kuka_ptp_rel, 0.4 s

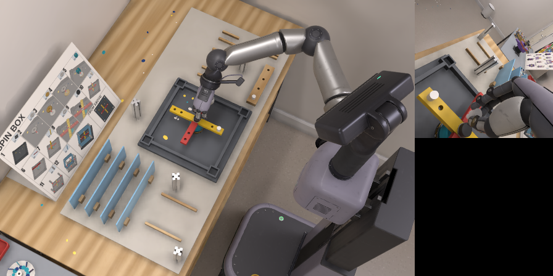R joints 97 56 73 97 -55 -57 -62, 477 -119 150, 0 -1 -100, 2 100 -1, 7, tips 12 28 105, 21 47 106, 5 48 105, -8 36 49. Torso joints 797. Base. Camera 227 587 1608, 13 -40 -91, -90 -43 6

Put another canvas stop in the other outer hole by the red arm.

PTP_REL {A1 -4.64, A2 -10.35, A3 1.25, A4 -6.24, A5 -2.23, A6 4.35, A7 3.25}
GRIP(0.0)
SET_torso({t1 3.6})
